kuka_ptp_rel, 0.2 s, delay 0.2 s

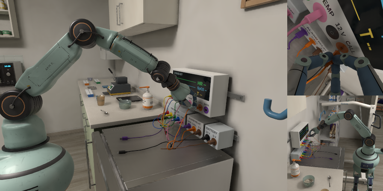R joints 104 40 85 52 17 6, -158 -738 218, -3 -72 -69, -88 -32 36, 3, tips 0 -13 145, 3 2 141, -11 7 145. Torso joints 281. Base. Camera -850 -195 483, 90 -36 -24, -37 -93 0

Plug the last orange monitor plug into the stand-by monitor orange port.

PTP_REL {A1 -0.13, A2 0.16, A3 -0.40, A4 -0.72, A5 0.06, A6 0.83}
GRIP(0.0)
